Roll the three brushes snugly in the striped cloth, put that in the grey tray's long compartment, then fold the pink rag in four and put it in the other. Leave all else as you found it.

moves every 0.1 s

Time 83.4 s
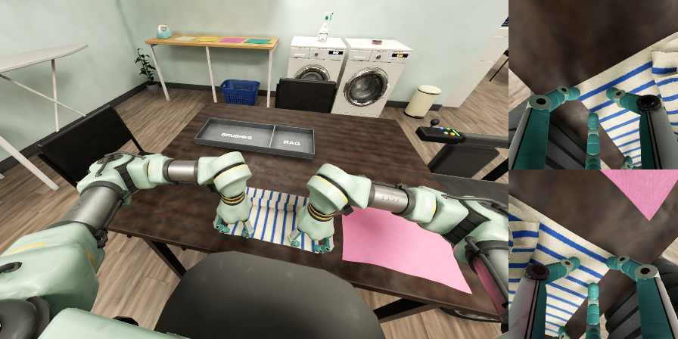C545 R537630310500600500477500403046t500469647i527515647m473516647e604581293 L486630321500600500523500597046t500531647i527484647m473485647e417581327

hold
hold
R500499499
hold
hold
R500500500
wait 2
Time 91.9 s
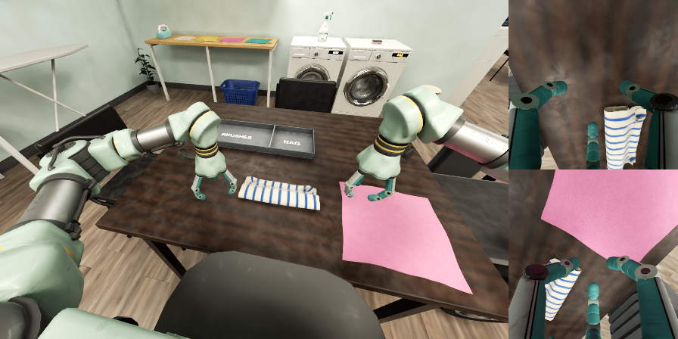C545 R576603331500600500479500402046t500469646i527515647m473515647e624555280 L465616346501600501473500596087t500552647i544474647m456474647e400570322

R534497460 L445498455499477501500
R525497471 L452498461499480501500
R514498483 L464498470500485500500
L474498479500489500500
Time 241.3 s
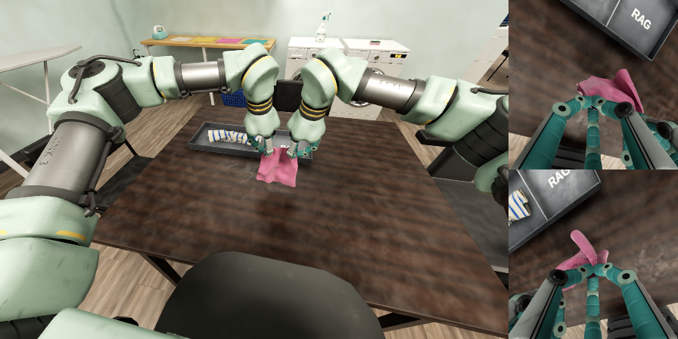C545 R531588360496597524532524408003t500492647i507504647m490505647e590537304 L508588365513597521566476572001t500504647i504495647m488493648e432534332

R524498566511500498500 L523498567511500498500
R524498567511500498500 L524498567511500498500
R524498567511500497500 L524498568512500498500
R524498567512500497500 L524498568512500497500
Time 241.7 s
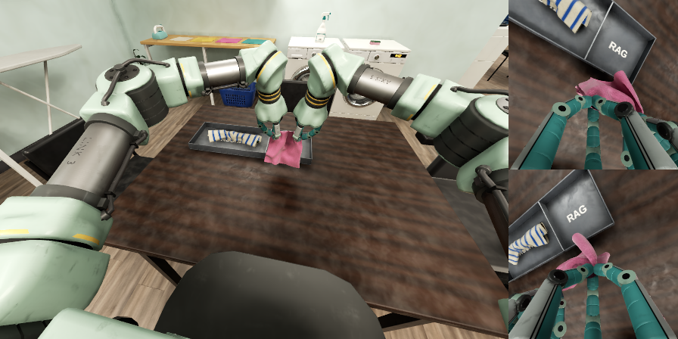C545 R539587382498594535533533412003t500492647i507505647m490505647e585539306 L516587387515594531565467568001t500504647i504495647m488493648e444536334

R524499566512500497500 L523499567512500497500
R522500564512500498500 L521500564512500497500
R519504557514500497500 L518504557514500497500
R515507550518500496500 L515508550518500497500
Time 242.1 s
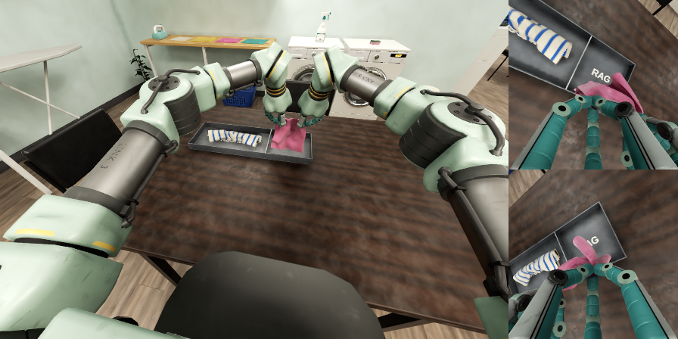C545 R546588403501589547534544417003t500492647i507505647m490505647e574542310 L522588408518589543564457563001t500504647i504495647m488493648e459540333

R512512544521500495500 L512512544521500496500
R509515540524501495500 L510515540524500495500
R507519537524500496500 L508518536524500495500
R506522532523500496500 L507521532523501495500
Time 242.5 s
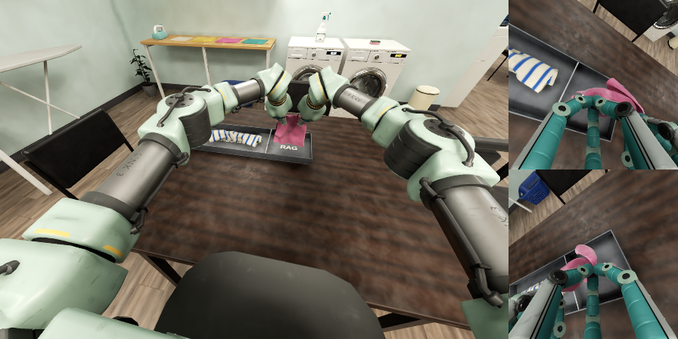C545 R550593417506574567536561429003t500492647i507505647m490505647e572550312 L526593422521575563562440551001t500504647i504495647m488493648e464548334

R505525525519500497500 L505525525519501496500
R503527517514500497500 L504528518514501497500
R502530509510500498500 L502530509510500497500
R501532503 L501532503
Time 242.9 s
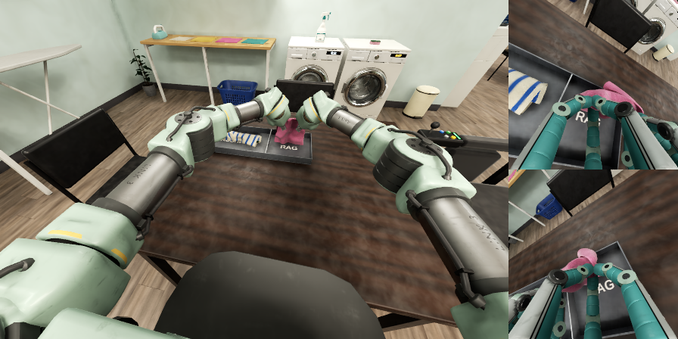C545 R551602424508563577538570439003t500492647i507505647m490505647e571559312 L527602429524563574560431540001t500504647i504495647m488493648e464558334

R500533497502500500500 L499533497502500499500
R499532492498500501500 L498532492498500501500
R497531487494500501500 L497531487494500502500
R497528483491500502500 L496528483491500502500
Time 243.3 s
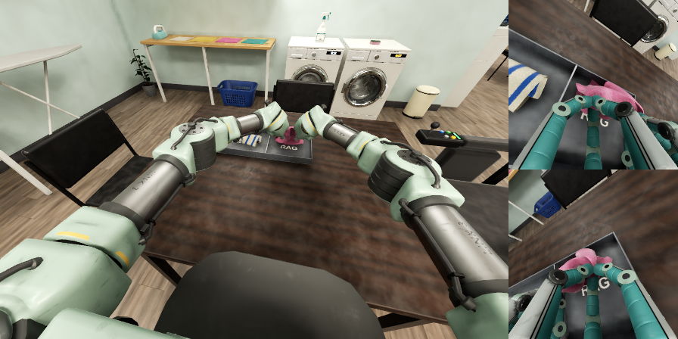C545 R551613422507565576538568438003t500492647i507505647m490505647e571566311 L527613427523565572560432542001t500504647i504494647m488493648e464564333

R496525479488500502500 L496525480488500502500
R496520478486500503500 L495520478486500503500
R496516478486500503500 L495516478485500503500
R496512480487500503500t500513492i482489488 L496513479487500503500i484513488
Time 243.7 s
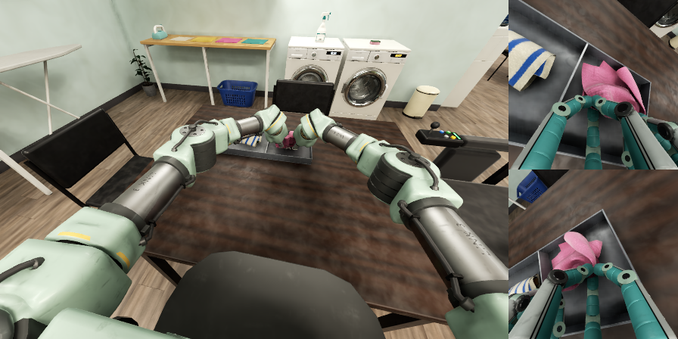C545 R549620416505575565536560428003t500492647i507505647m490505647e571567311 L526620421521576562562441551001t500504647i504494647m488493648e464565333

R496507485491500502500t500507495i489493492m512494493 L497507485491500502500t500492495i491509492m514508492
Rt500496498i501500497m501500497 L498503490t500506498i504501497m503502496
R499500495t500489500i510506500m493505500 Lt500516500i513496500m495497499
Rt500488501i511507501m491507501 Lt500516500i514494501m493496500
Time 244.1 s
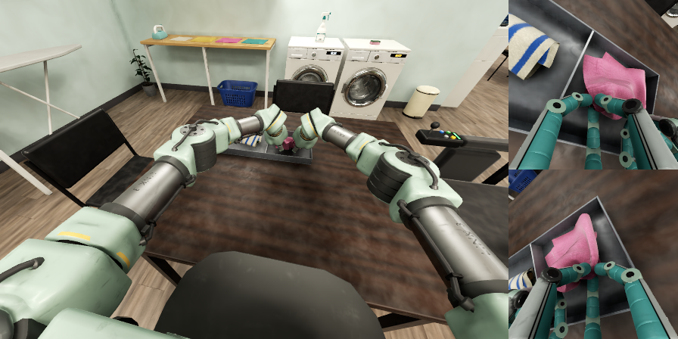C545 R549622413504579561535556425013t500484646i512507646m487507646e570567311 L525622418520579557563445555013t500515646i511494646m486492646e465565333

Rt500491501i510506501 Lt500512500i512494501m493495500
Rt500497500i504503500m496502500 L499498498t500504500i505497500m497498500
Ri501501500m499500500 Li501499500
Lt500499500
hold
R500497498t500495500i504502500m496502500 L499497498
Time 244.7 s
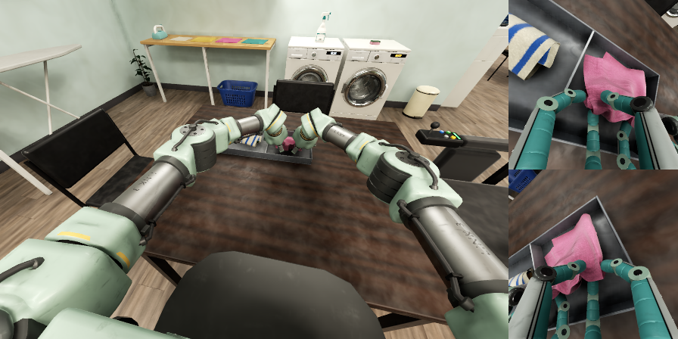C545 R549622413504579561535556425027t500479646i518511647m481510647e570567311 L525622418520580557563445555027t500521646i519489646m482489646e465565333

R500490498t500487500i511506500m489507500 L497490497
R500483498t500482500i516509500m484510500 L494481496
R498478498501502501500 L491472493
R496479499502505503500m493504500 L489467490499499500500
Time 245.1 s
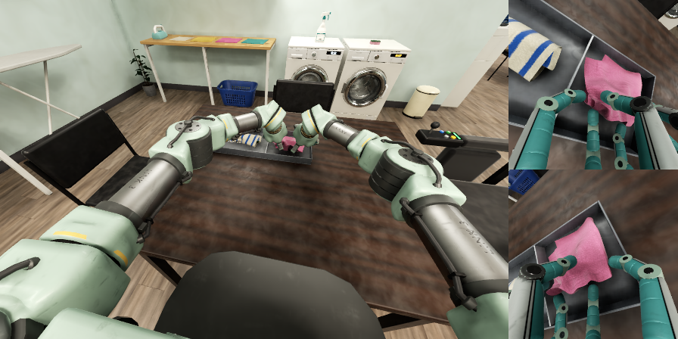C545 R549619413504579561535556425059t500462647i532519647m468519647e571565311 L524618418520579557563444555027t500521646i519489646m482489646e462562334

R492484501504510506500 L485466484497496499500
R490490503506515509500 L482467477493492498500
R488496504508519511500 L477472469490487498500
R487498504509520511500 L474475462487484497500
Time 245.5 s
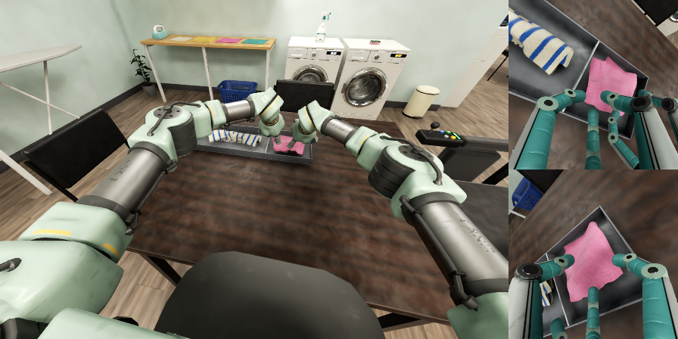C545 R546615415507576564519562424064t500460646i535520647m465520647e570564312 L519608412518582554558447562027t500521646i519489646m482489646e453554335

R487499505509520511500 L473478457486482497500
R487499505509520511500e477504503 L472479455486482497500
R489504504508518510500e477503502 L472480455485481497500
R491509503506515508500e476503501 L472480455485481497500
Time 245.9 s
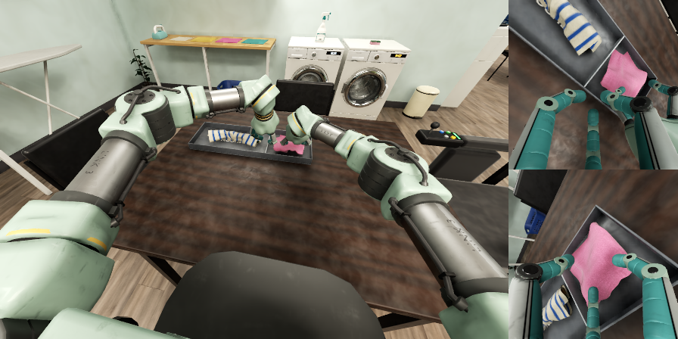C545 R542615417512571569495570429064t500460646i535520647m465520647e565565312 L510602398511589544542455579027t500521646i519489646m482489646e443546335

R495516501504509505500e479507502 L473480457485482497500
R497521500502505503500 L475482460487483498500
R500522498 L480485467489487498500
R500520498 L486488475492490499500
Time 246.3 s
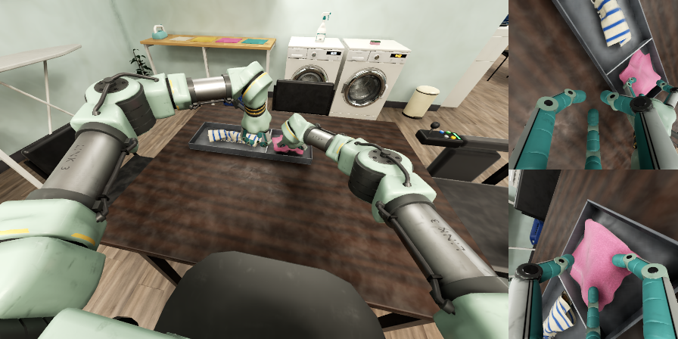C545 R541621418515569570486572432064t500460646i535520647m465520647e560567313 L502596386507594533525467591027t500521646i519489646m482489646e435541334

R500514497 L492493485495494499500
hold
R501501497
L500498498
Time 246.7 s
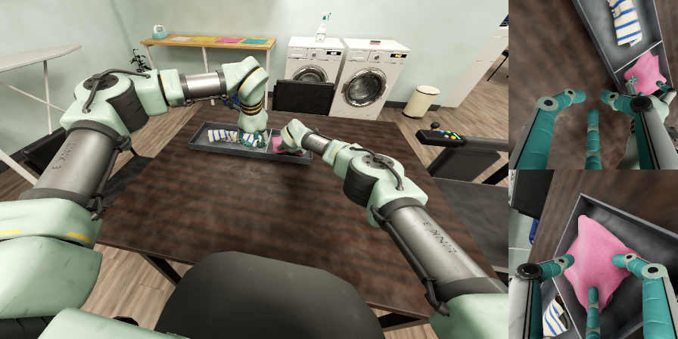C545 R541625418515569570486572432064t500460646i535520647m465520647e558570312 L499595382506596529520470593027t500521646i519489646m482489646e433539333

hold
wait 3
R501497496
R501497495
hold
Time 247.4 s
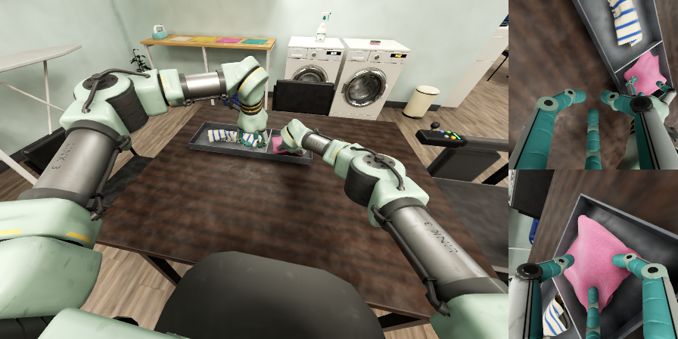C545 R541625418515570570486572432064t500460646i535520647m465520647e559569312 L499595382506596529520470594027t500521646i519489646m482489646e433539333

hold
hold
hold
R500489496
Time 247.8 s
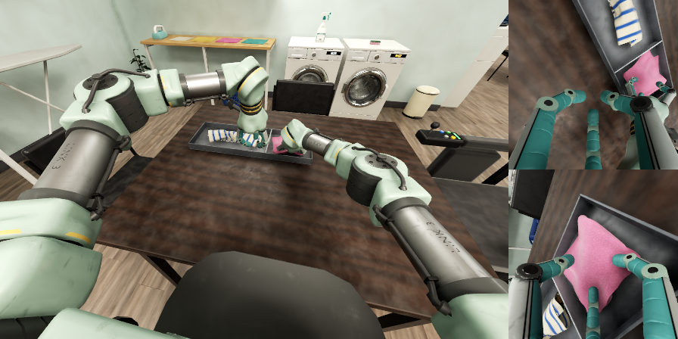C545 R541625418515569570486572432064t500460646i535520647m465520647e560569312 L499595382506596529520470594027t500521646i519489646m482489646e433539333

R500479495
R500467493
R501461489
R505460480496500501500
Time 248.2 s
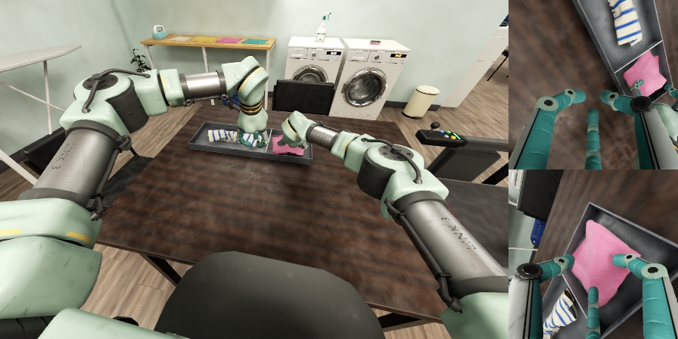C545 R541616416515569570486572432064t500460646i535520647m465520647e564564312 L499595382506596529520470594027t500521646i519489646m482489646e433539333

R509462470492500502500
R515467458487500503500
R520471448484500503500
R523475441482499504500
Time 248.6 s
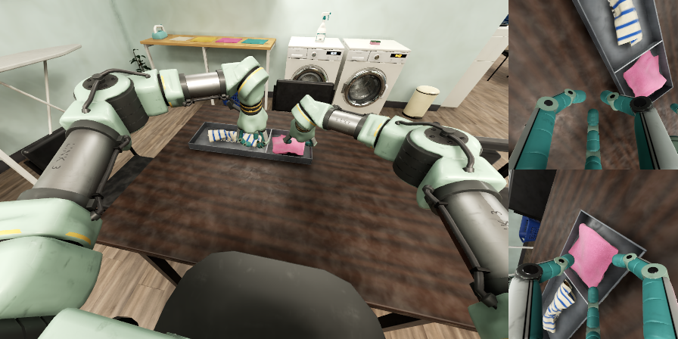C545 R545606403513578561484562423064t500460646i535520647m465520647e577553310 L499595382506596529520470594027t500521646i519489646m482489646e433539333

R524476438481499504500
R525477437480500504500
R524477438480500504500
R522479442481500504500
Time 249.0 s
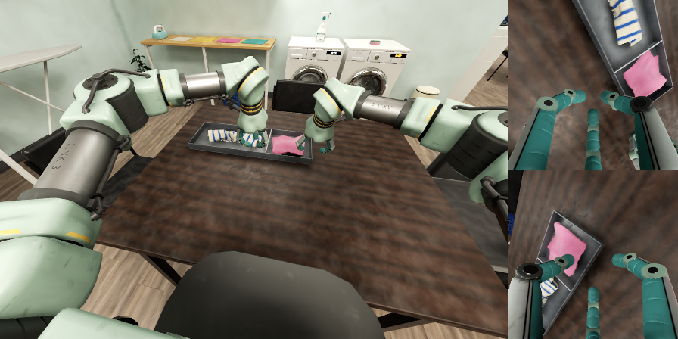C545 R553599384509589544482545412064t500460646i535520647m465520647e591543304 L499595382506596529520470594027t500521646i519489646m482489646e432539333

R519482449483500504500
R515486460486500503500
R511489471490500502500
R506494482
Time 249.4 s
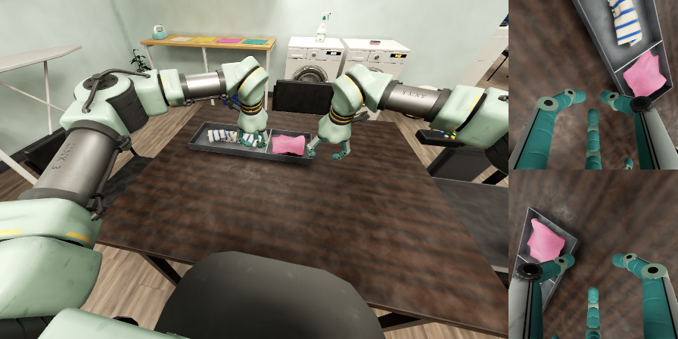C545 R558595371506595530481531407064t500460646i535520647m465520647e599537299 L499595382506596529520470594027t500521646i519489646m482489646e432539334

hold
hold
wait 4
R499499500
R499499501
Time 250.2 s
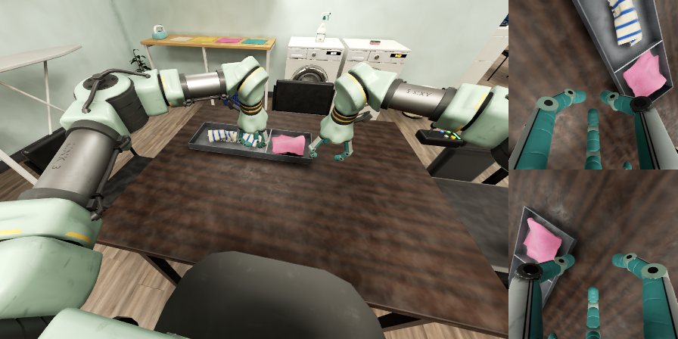C545 R558595370506596529480530407064t500460646i535520647m465520647e600537298 L499595382506596529520470594027t500521646i519489646m482489646e432539333

hold
hold
hold
hold
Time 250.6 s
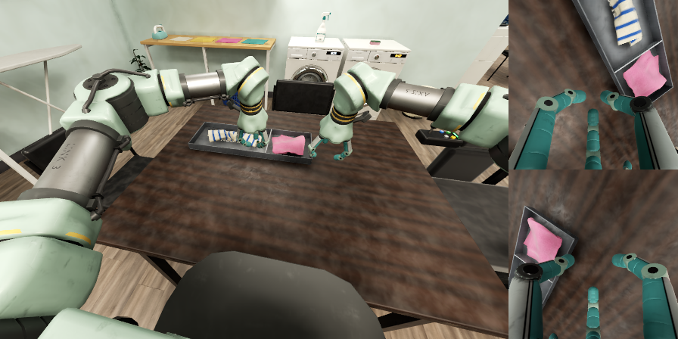C545 R558595370506596529481530406064t500460646i535520647m465520647e600537299 L499595382506596529520470594027t500521646i519489646m482489646e432539333

hold
hold
hold
hold
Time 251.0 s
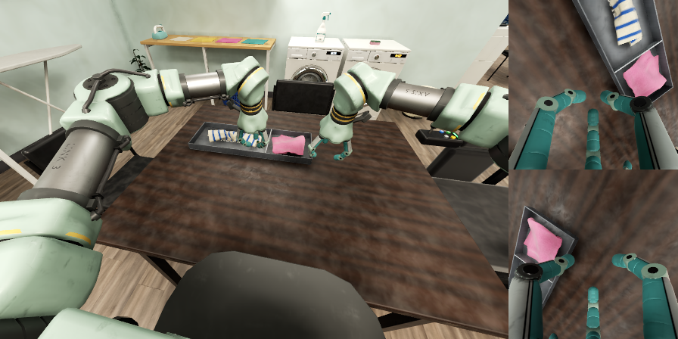C545 R558595370506596529481530407064t500460646i535520647m465520647e600537299 L499595382506596529520470594027t500521646i519489646m482489646e432539333

hold
hold
hold
hold
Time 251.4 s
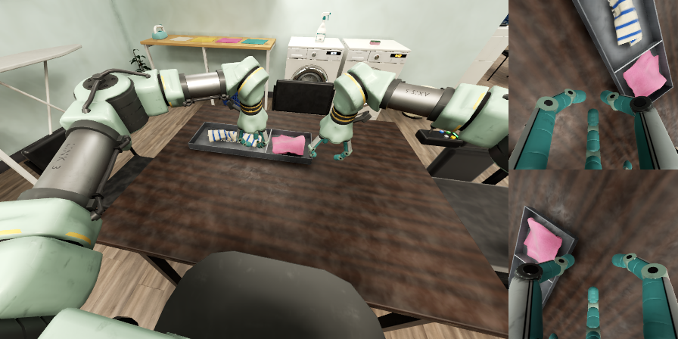C545 R558595370506596529481530407064t500460646i535520647m465520647e600537299 L499595382506596529520470594027t500521646i519489646m482489646e432539333

done
